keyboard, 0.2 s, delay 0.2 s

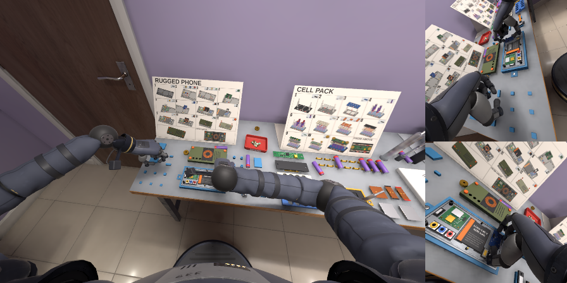R 24 573 294, -2 100 0, 11 1 99, 22, tips 17 21 107, 17 72 108, 7 44 66, -10 42 59, -22 40 53. L -233 538 335, 0 100 0, -92 0 -39, 4, tips 18 -33 106, 18 -61 108, 6 -43 74, -10 -40 66, -21 -39 60. Base. Head 0 50. Camera 1379, 0 76 65, 100 0 0

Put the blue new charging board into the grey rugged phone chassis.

R> f2 x15 L> x1
